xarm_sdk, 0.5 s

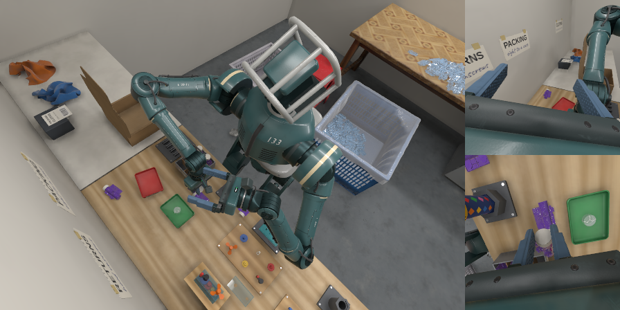R 331 -62 129, 1 16 -99, 100 0 1, 26. L 401 12 433, 47 -88 -7, -84 -42 -34, 110. Base. Camera 576 217 1098, -41 -28 -87, -71 70 11
right.set_servo_cartesian([331.4, -62.0, 128.6, 179.6, -9.0, 90.1])
right.set_gripper_position(203)
left.set_servo_cartesian([401.0, 11.9, 433.0, -101.6, -69.7, -141.1])
left.set_gripper_position(850)
base.move(0.0, 0.0, 0.0)

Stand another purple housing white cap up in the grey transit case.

right.set_servo_cartesian([318.9, -87.0, 142.2, 179.5, -16.6, 111.2])
right.set_gripper_position(0)
left.set_servo_cartesian([401.1, 11.8, 433.1, -101.7, -69.7, -141.0])
